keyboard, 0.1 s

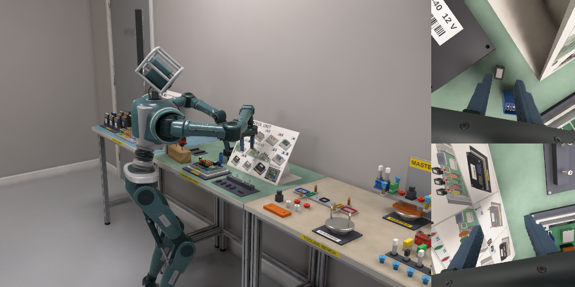R 171 727 2392, 0 100 0, -80 0 -60, 60. L 73 804 2619, 24 97 -4, -18 0 -98, 32. Base. Camera 880, 0 28 96, 100 0 0

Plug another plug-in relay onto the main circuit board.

L> d1 f2 w2 q1
